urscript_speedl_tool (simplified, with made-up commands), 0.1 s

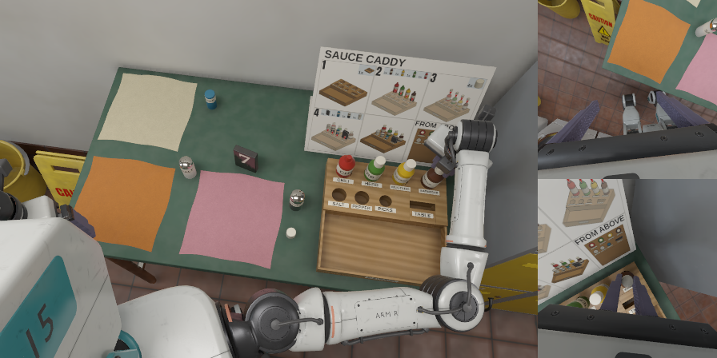R 439 881 411, 21 96 20, 69 0 -72, 24. L -428 807 201, 0 100 0, 93 0 37, 128. Base. Camera 1838, 1 92 40, 100 -1 0

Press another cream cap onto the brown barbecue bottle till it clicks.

right: speedl(in_tool([-0.002, -0.001, 0.008, 0.00, 0.00, 0.00]), a=5)
right: rq_move(219)
left: speedl(in_tool([0.000, 0.000, 0.000, 0.00, 0.00, 0.00]), a=5)
left: rq_move(0)
set_base([0.000, 0.000, 0.00])
